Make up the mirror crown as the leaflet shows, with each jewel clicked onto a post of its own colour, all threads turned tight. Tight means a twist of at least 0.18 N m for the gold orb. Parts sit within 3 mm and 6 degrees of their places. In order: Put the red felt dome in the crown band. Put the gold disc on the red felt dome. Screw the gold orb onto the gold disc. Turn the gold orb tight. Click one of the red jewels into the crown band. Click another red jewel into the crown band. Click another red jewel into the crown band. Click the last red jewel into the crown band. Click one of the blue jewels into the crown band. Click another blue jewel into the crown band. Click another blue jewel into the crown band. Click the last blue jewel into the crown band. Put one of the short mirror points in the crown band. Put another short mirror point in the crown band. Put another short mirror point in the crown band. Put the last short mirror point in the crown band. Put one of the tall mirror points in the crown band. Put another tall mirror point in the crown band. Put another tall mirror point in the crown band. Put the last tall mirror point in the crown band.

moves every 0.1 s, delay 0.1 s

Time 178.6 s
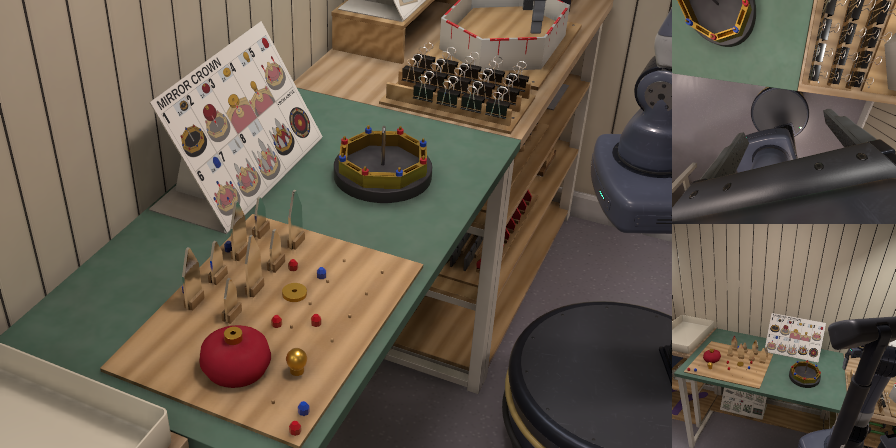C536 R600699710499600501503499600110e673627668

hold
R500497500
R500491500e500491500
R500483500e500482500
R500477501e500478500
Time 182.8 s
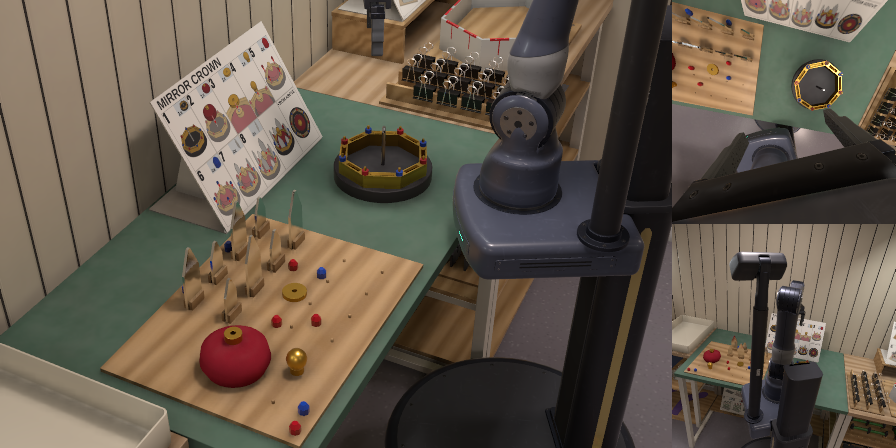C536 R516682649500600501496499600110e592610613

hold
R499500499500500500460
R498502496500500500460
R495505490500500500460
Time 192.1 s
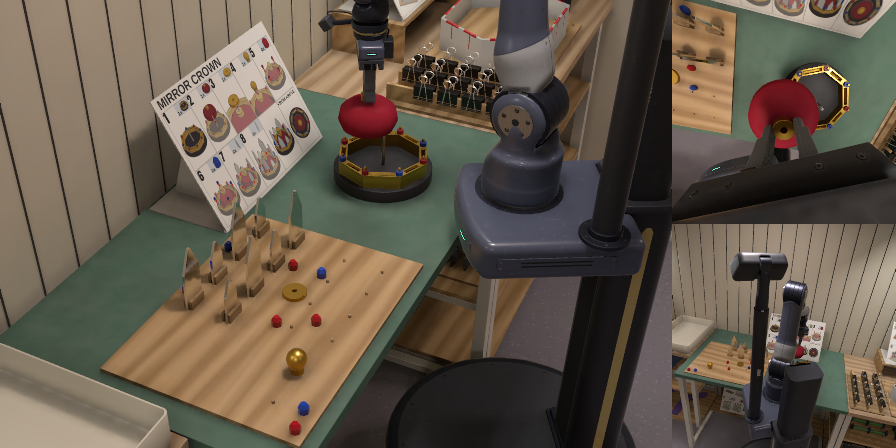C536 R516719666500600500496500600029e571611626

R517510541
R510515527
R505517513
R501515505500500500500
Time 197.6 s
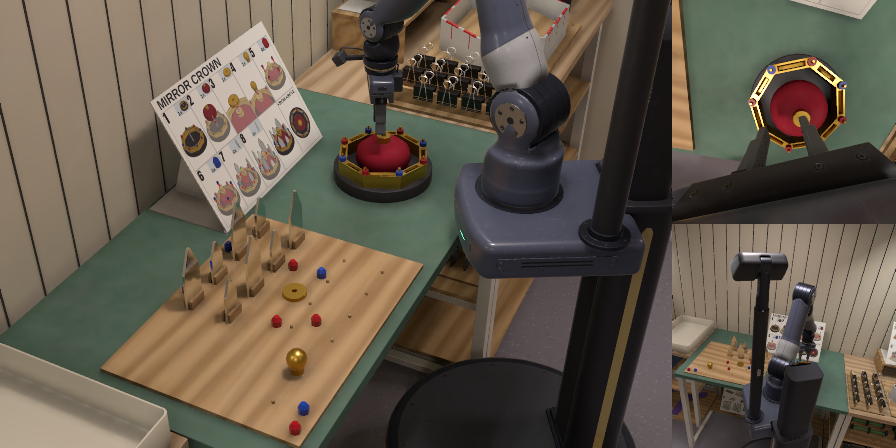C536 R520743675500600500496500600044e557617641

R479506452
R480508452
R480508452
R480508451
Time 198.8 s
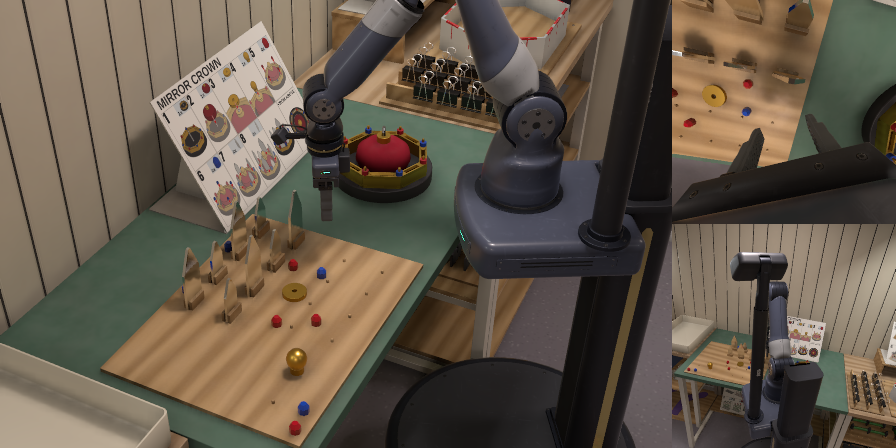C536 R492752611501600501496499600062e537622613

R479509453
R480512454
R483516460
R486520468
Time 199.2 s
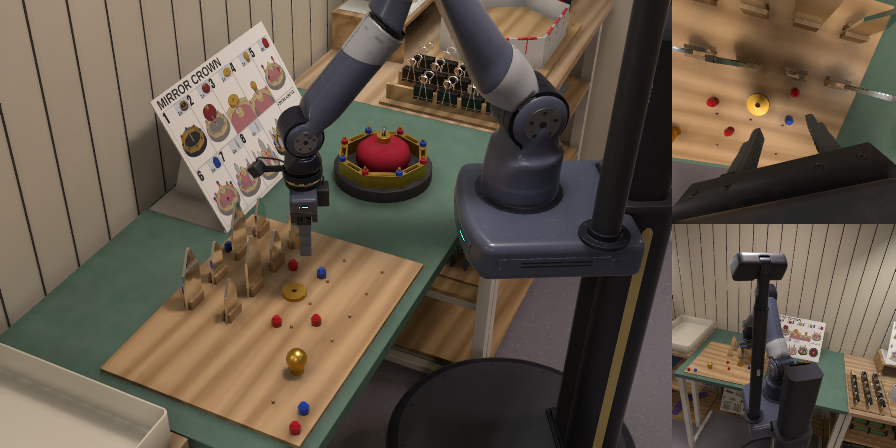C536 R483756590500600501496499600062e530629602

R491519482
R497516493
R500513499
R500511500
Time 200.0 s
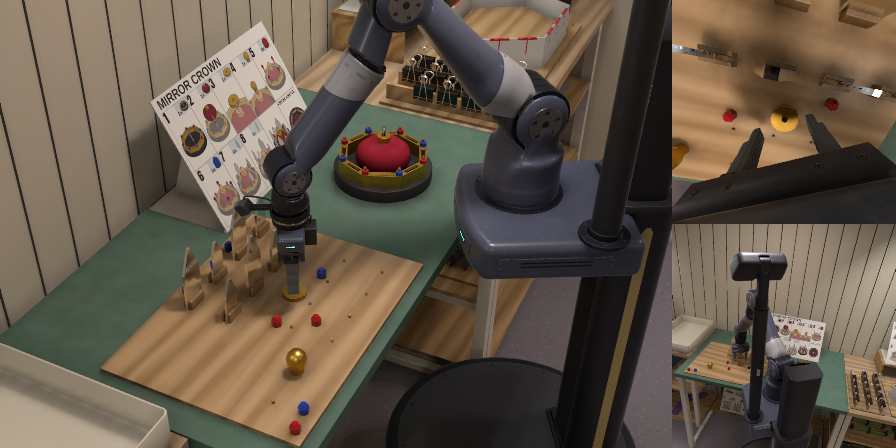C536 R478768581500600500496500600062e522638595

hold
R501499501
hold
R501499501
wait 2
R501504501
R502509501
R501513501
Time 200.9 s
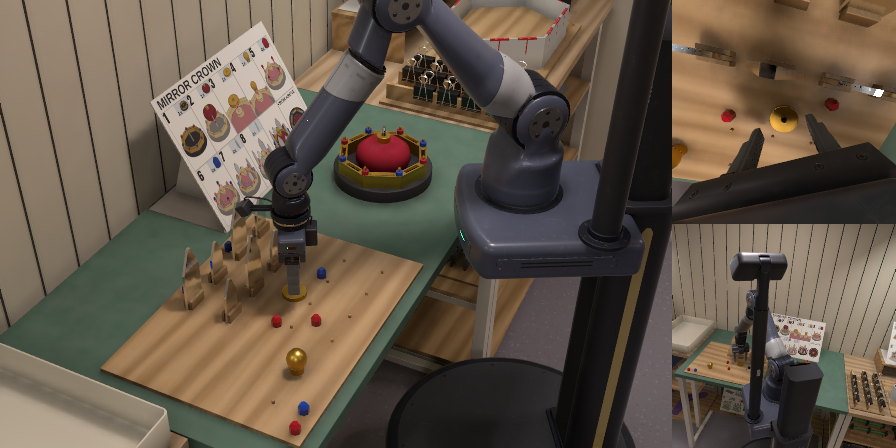C536 R478769581500600500496500600062e521638595

R501514501
R501512501
R501508501
R501504501
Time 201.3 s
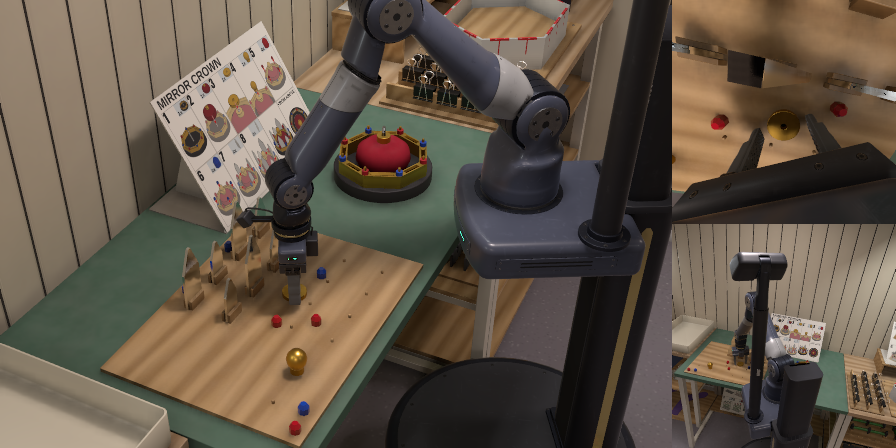C536 R479775581500600500496500600062e518643594

hold
hold
R501499501500500500460
R501499501500500500460
R500499501500500500460
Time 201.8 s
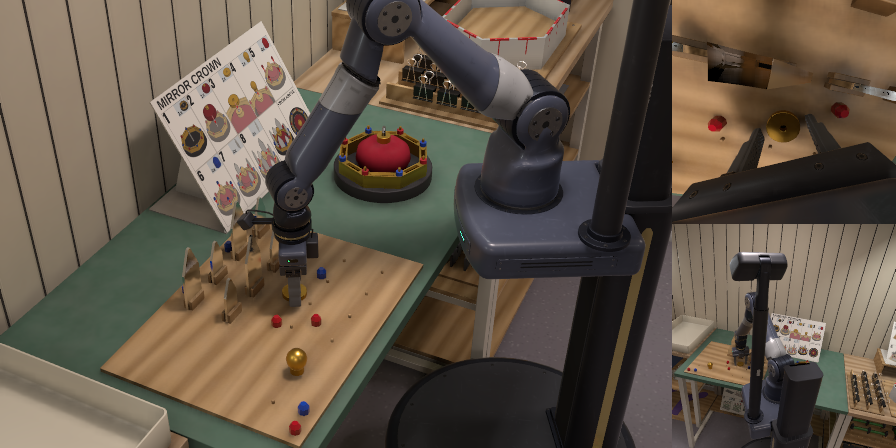C536 R479776581500600500496500600052e517643594

R500500501500500500460
R501500500500500500460
R501500500500500500490
R501500501500500500490
R501500501500500500490
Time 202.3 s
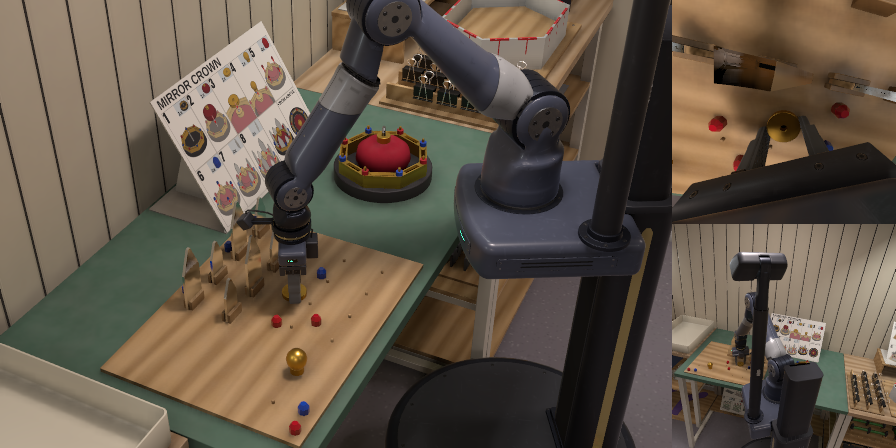C536 R479776581500600501496500600044e517643594

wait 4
R501495501
R501488502
R503479508
R507473516
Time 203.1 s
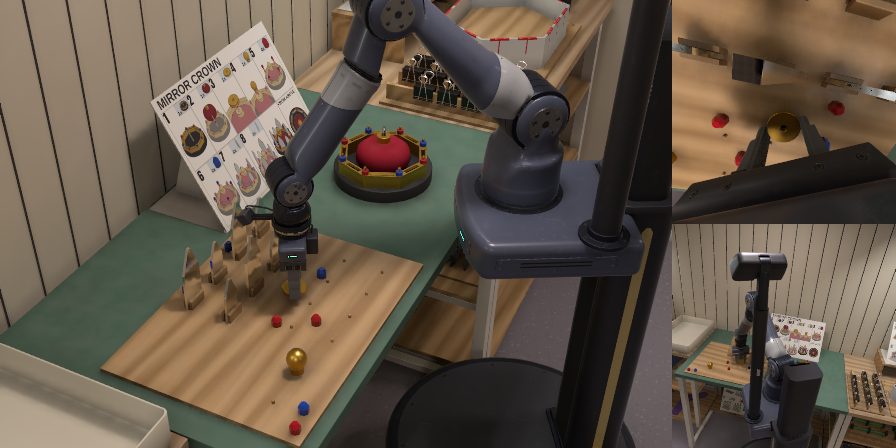C536 R479772582501600501496499600044e519641594

R513473528
R517477539
R519481544
R521484547500500500500
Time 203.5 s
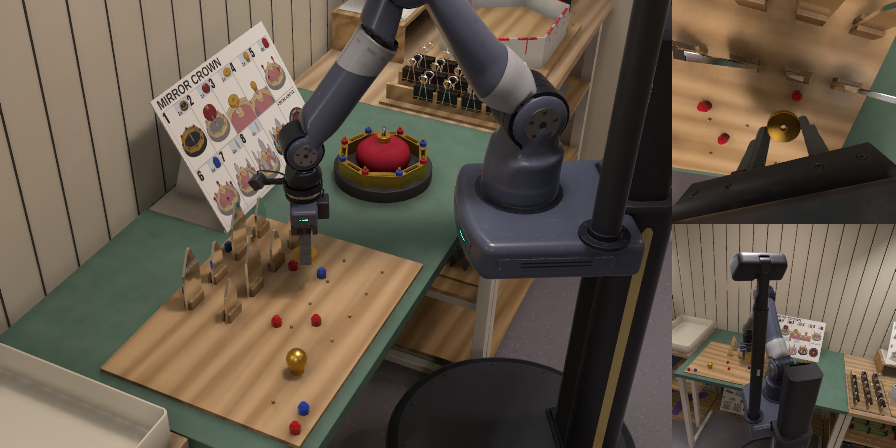C536 R485761595500600500496500600044e526631603

R521485547
R521485547
R520486546
R520485547
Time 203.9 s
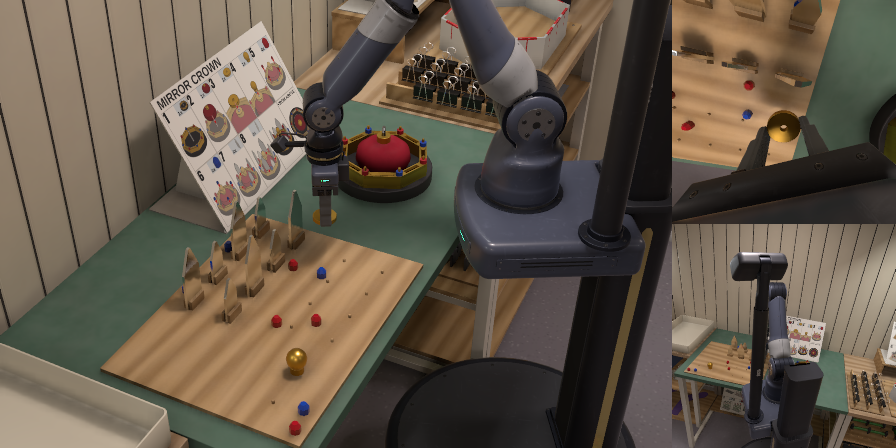C536 R494755615500600500496500600044e535624615

R520485546
R520486546
R520486547
R520485547
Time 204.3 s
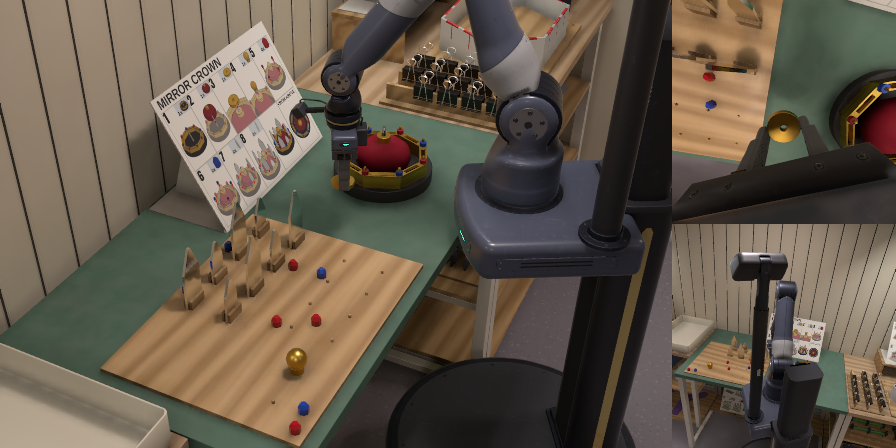C536 R503749636500600500496500600044e545619625

R520485546
R520486547500500500500
R520486547
R519486547
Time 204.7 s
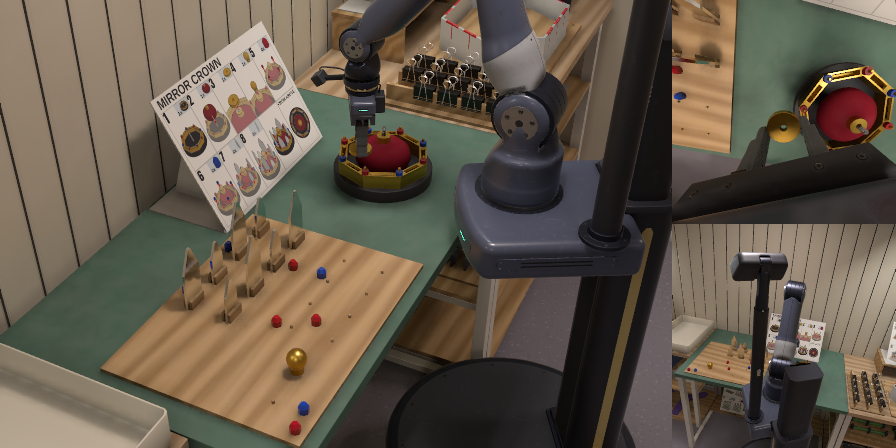C536 R513742659500600499496501600044e557615633

R519486547
R519488546
R517495541
R514503535
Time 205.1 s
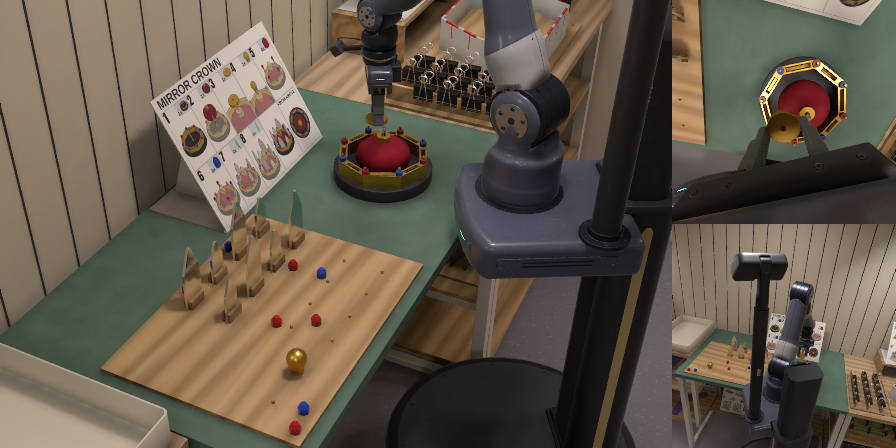C536 R521737678500600500496500600044e561615639

R508509523
R504513511
R501513503
R500510501
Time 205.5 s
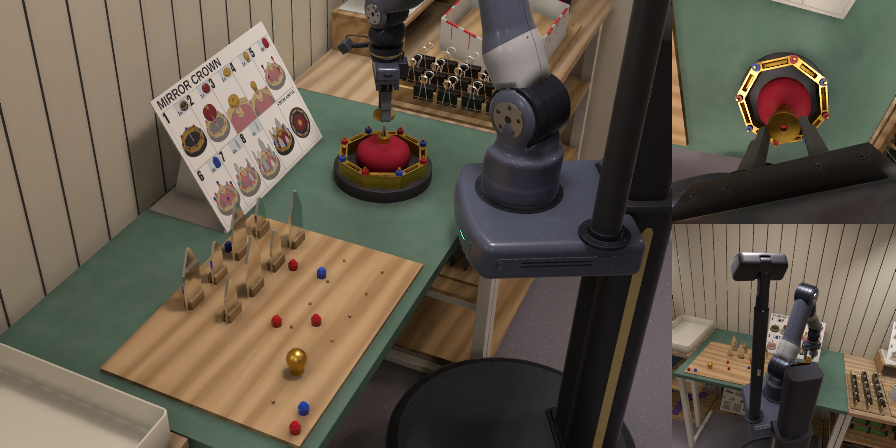C536 R524741685500600500496500600044e560617644

R500505500
hold
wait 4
R500500499
hold
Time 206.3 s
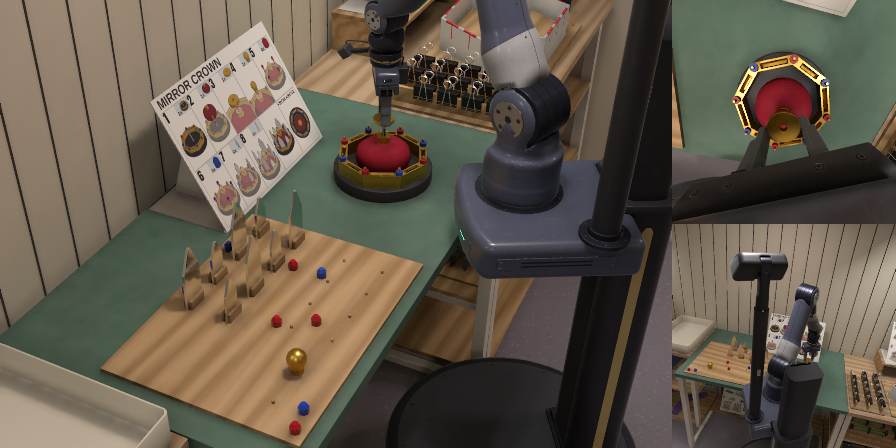C536 R524744685500600500496500600044e558618646

hold
R500500500
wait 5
R500503499
R500506499
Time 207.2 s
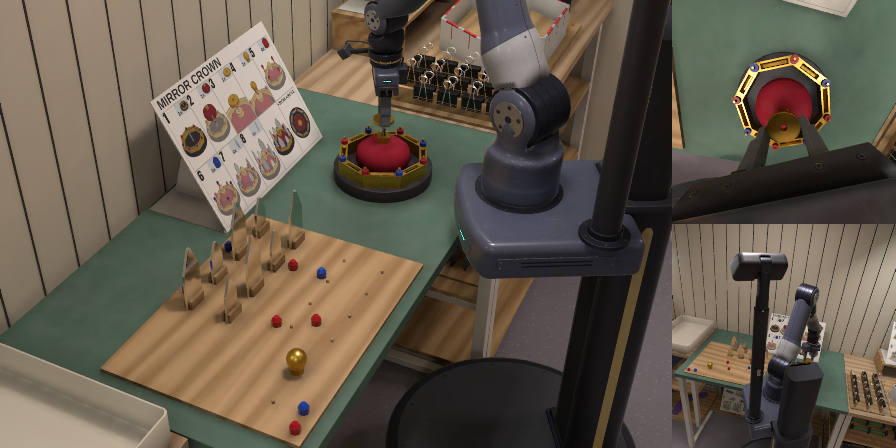C536 R524744684500600500496500600044e558618646

R501507500
R501507500
R500507500
R500507500
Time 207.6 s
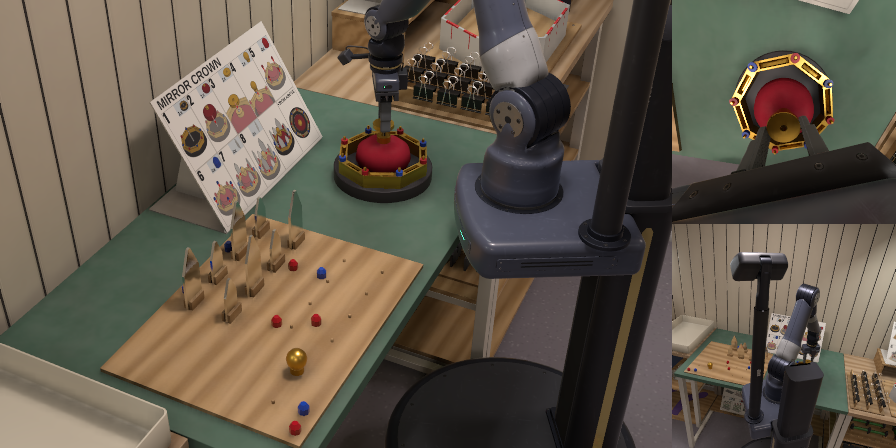C536 R524747684500600500496500600044e556619648

R500508500
R500509500
R500509500
R500509500
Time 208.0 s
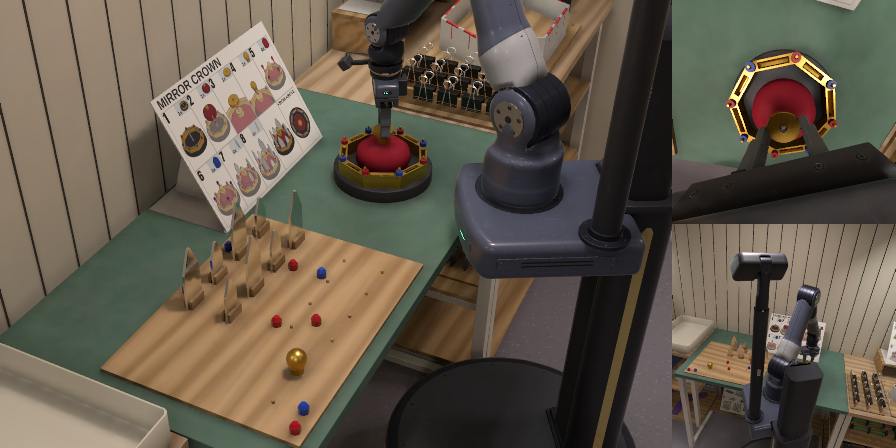C536 R524750684500600500496500600044e554621650

R500509500
hold
hold
R500502500500500500514
hold
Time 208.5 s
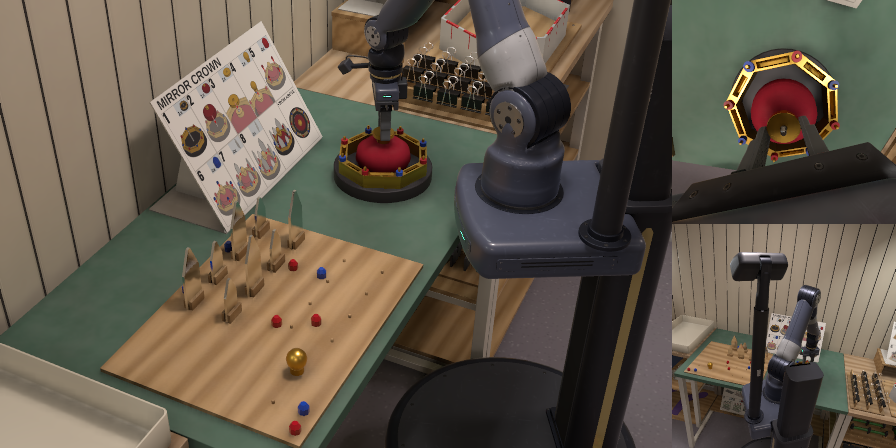C536 R524752684500600500496500600044e554622651

hold
hold
hold
hold
R500494500
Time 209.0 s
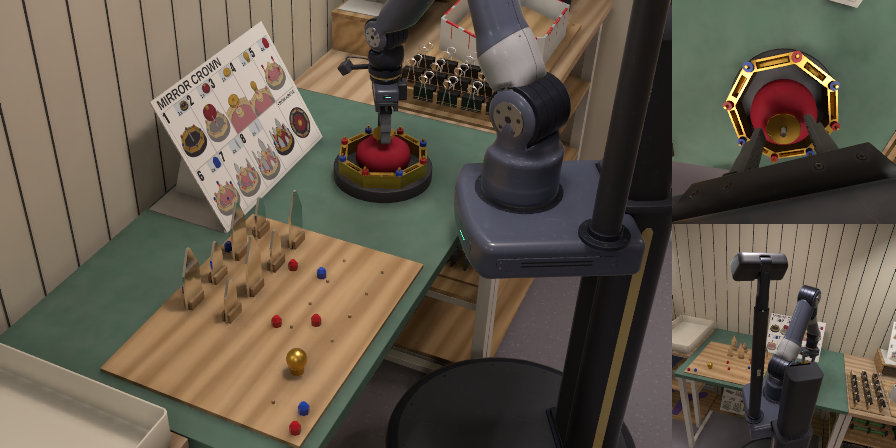C536 R524753684500600500496500600058e553622651

R500488498
R498482491
R495479482500500500494
R492484467
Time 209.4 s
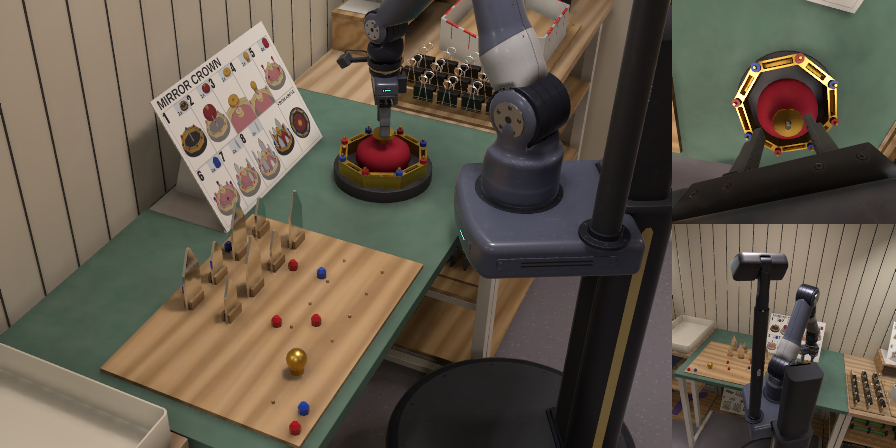C536 R523745680500600500496500600055e557618645

R489492455
R487498450
R486501448
R486503447
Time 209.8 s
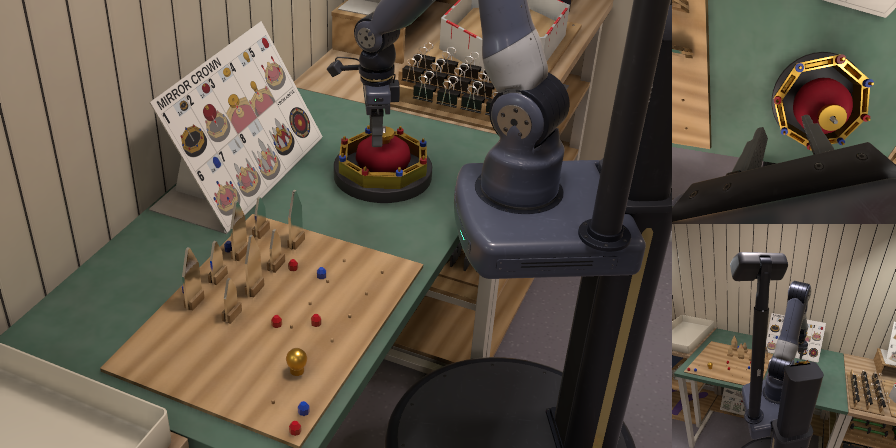C536 R518744662500600501496499600052e557615636

R486503447
R486502447
R486502446
R486503447
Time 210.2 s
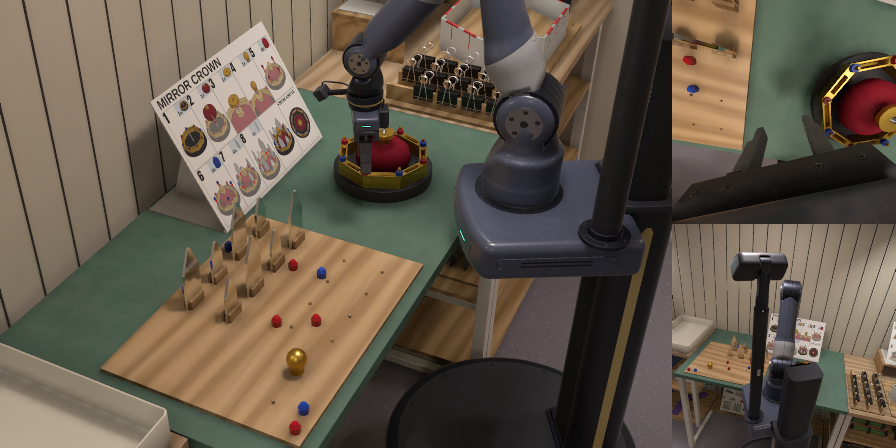C536 R511745639500600501496499600052e555615627

R485503447500500500500
R485503448
R485503447
R485502447
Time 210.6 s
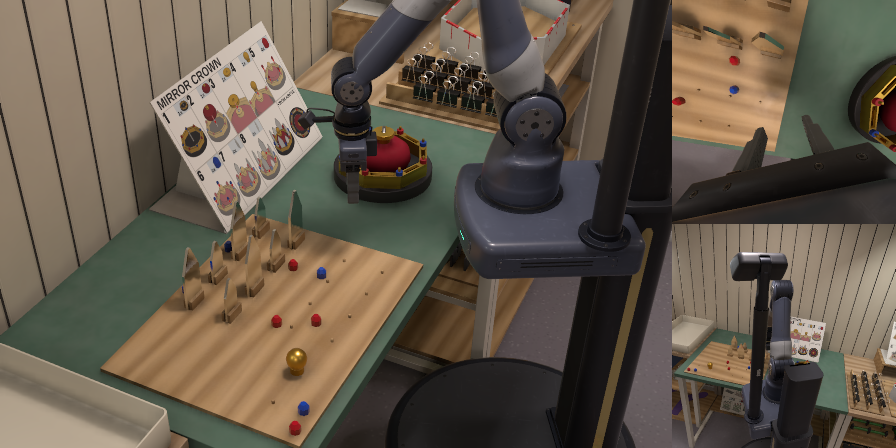C536 R505746615501600502496498600052e551616617

R486502447
R486503448
R485503448
R485502447
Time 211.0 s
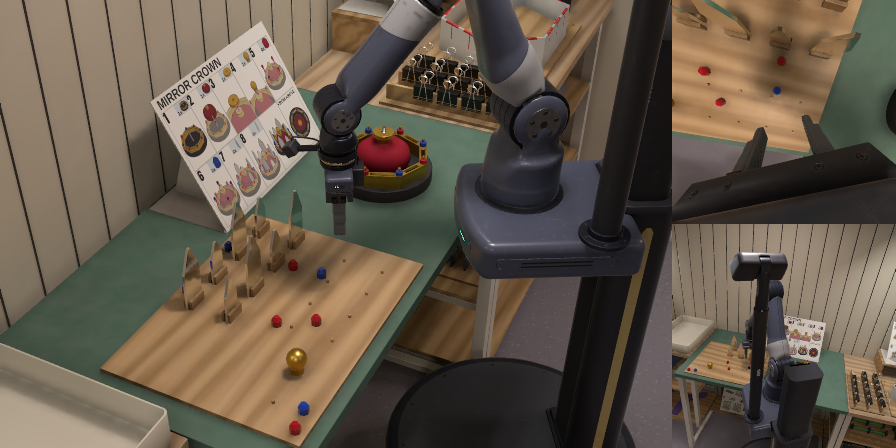C536 R498747592500600501496499600052e545619606

R485502447
R486503447
R485503447
R485502448
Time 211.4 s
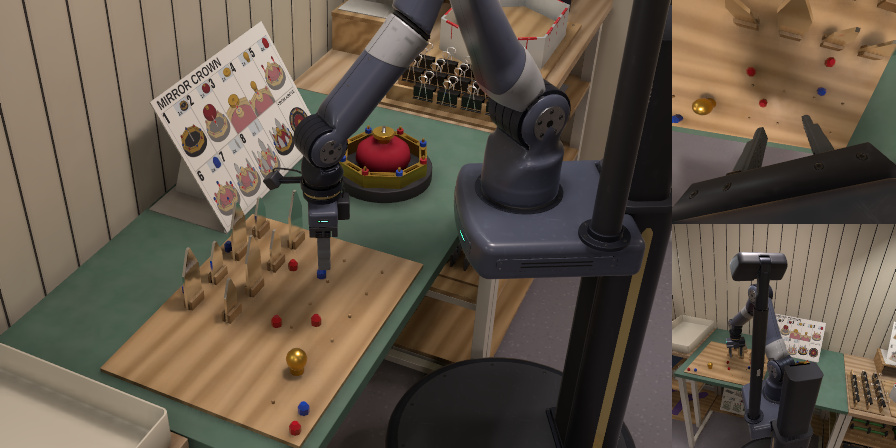C536 R491748568500600501496499600052e540624595

R486502448
R486503447
R487505449
R488510455
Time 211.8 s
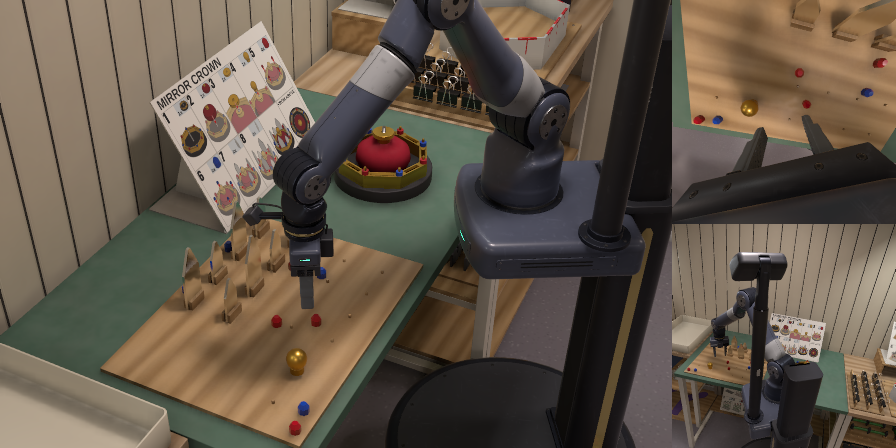C536 R485750545501600501496499600052e535632582

R490515464
R494517479
R498516492
R500513498
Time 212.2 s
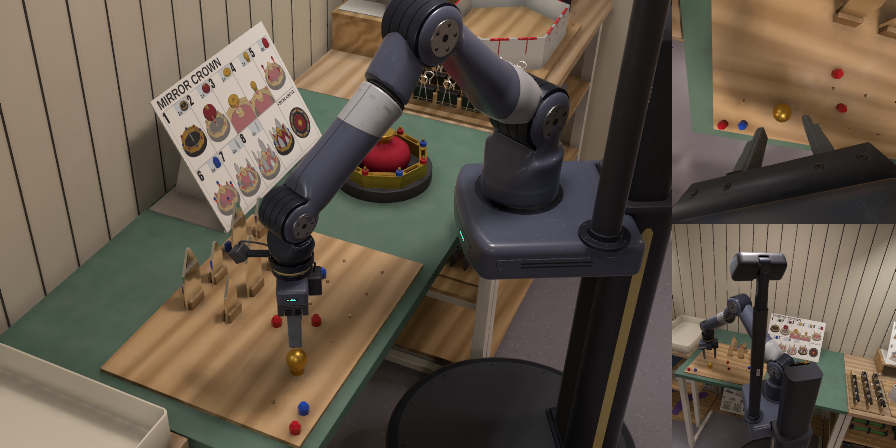C536 R481756531501600501496499600052e531642572

R501511500500500501500
R501506501
hold
hold
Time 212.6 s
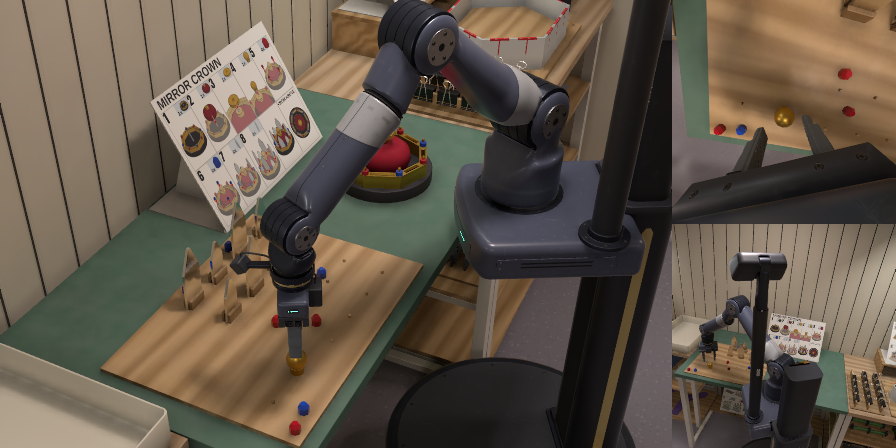C536 R481760531500600501496499600052e529644570

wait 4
R501499502
hold
hold
hold
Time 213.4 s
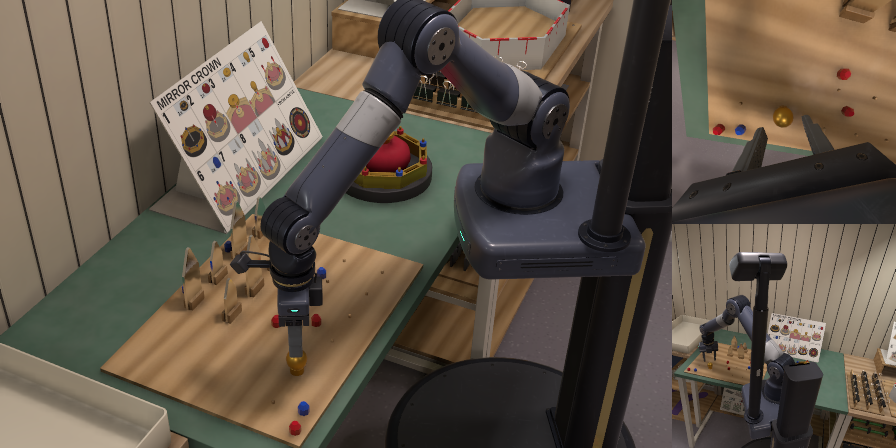C536 R481760531500600501496499600052e529644571

R501502501
R501507501
R500513501
R500518501
R501519501
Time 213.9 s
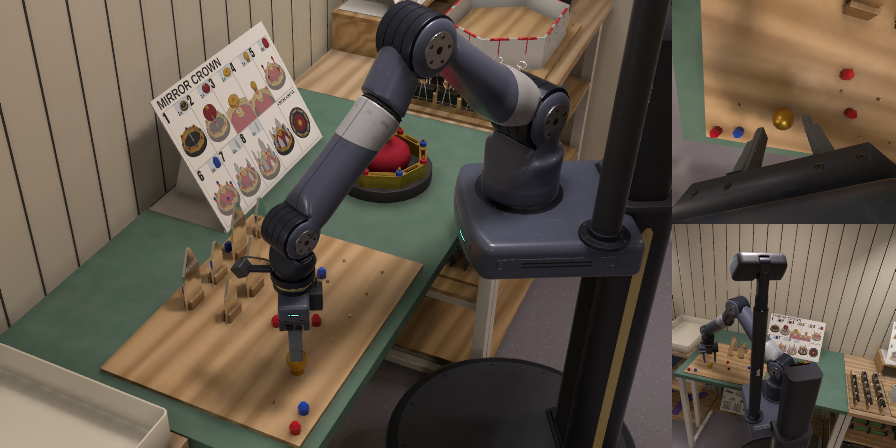C536 R481764531500600501496499600052e528646570

R501516501
R501512501
R501508501
hold
